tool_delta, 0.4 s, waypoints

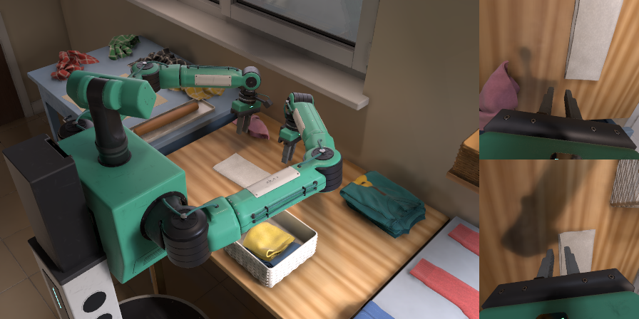R 165 1012 1282, -15 98 -15, -58 -21 -79, 22. L 9 1014 1458, -15 98 -15, -72 -21 -66, 22. Base. Camera 1114, 0 62 78, 100 0 0

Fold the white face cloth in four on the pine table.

R496507501502502488536 L488497493502501499504
